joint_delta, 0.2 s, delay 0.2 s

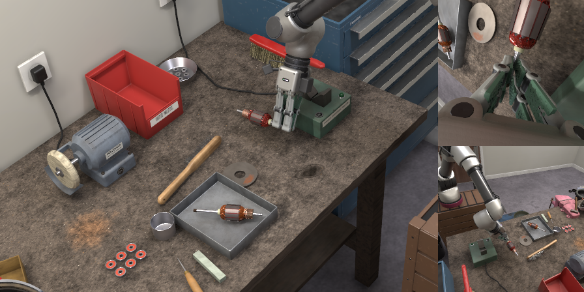R joints -20 38 95 38 49 -14, 796 176 888, -7 47 -88, 11 -87 -48, 7. Camera -141 1230 2127, 55 -49 -68, -73 -68 -11

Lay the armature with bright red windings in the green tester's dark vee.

R500491509505485508493
